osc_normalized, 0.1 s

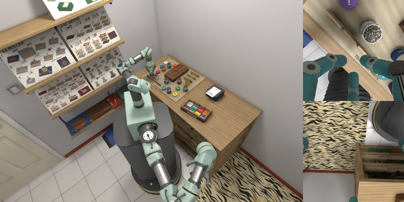R 298 -398 260, 0 0 -100, 0 100 0, 142, tips 0 -82 147, 71 41 147, -71 41 147. L 169 666 147, 0 -1 -100, 94 34 0, 25, tips 0 20 147, 18 -10 147, -18 -10 147. Base. Camera 97 -704 1306, 0 65 -76, 97 -17 -14

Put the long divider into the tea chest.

[0.000, 0.000, 0.000, 0.000, 0.000, 0.000, -1.00, 0.000, 0.000, 0.000, 0.000, 0.000, 0.000, 0.000, 0.000, 0.000, -0.035, 0.060, -0.019, 0.002, -0.001, 0.056, 0.65, 0.000, 0.000, 0.000, 0.000, 0.000, 0.000, 0.000, 0.000, 0.000, 0.000, 0.000, 0.000]
